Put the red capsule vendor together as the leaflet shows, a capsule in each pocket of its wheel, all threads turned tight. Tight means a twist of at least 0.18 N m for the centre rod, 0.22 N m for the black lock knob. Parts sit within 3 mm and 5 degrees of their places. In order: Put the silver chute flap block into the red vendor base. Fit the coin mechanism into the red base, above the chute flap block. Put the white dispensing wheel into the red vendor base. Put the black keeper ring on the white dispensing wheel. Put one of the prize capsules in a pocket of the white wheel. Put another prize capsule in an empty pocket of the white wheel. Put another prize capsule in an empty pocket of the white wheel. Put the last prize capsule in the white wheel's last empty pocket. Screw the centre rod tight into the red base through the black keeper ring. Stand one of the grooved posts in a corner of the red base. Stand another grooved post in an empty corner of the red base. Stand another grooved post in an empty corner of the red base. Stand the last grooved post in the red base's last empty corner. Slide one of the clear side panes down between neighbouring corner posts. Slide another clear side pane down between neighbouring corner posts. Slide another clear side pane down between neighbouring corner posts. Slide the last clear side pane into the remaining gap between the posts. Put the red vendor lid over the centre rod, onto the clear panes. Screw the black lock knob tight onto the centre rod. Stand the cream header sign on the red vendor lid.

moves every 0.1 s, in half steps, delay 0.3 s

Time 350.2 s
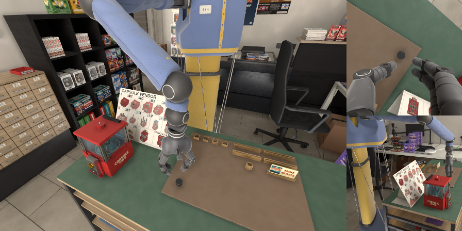C534 R500636358499600501400499492038t500469677i515529678m485530678e435490420

R501510503
hold
hold
R502498501
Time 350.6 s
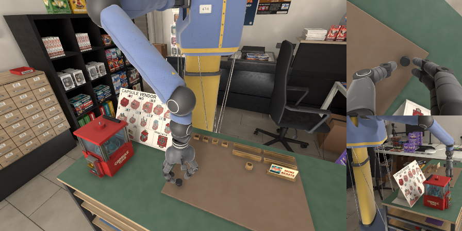C534 R503645356499600500400499491038t500469677i515529678m485530678e440495418

hold
hold
hold
hold
